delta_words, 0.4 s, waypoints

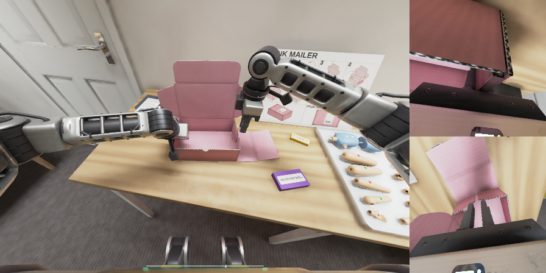R 135 337 341, -4 100 -3, -16 -4 -99, 16. L -110 419 370, 1 85 53, -100 0 2, 10. Base. Head 0 49. Camera 1247, 0 75 66, 100 0 0

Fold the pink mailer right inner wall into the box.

R right 32 up 12 away 1 tipnear 6 cw 26 tipleft 5 close 15 L down 1 tipaway 0 close 1 B500500500
